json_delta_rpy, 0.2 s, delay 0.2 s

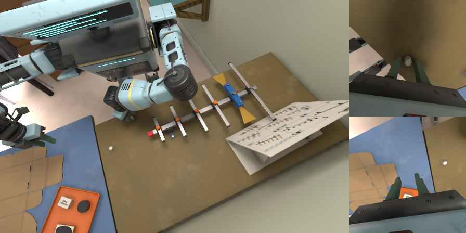R 436 -341 192, 0 0 -100, -9 100 0, 36. L 317 -31 27, 0 0 -100, 78 -62 0, 36. Base. Camera 723 198 779, -42 0 -91, 20 98 -9

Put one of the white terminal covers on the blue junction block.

{"left": {"position": {"x": 0.2, "y": -0.3, "z": -0.6}}}
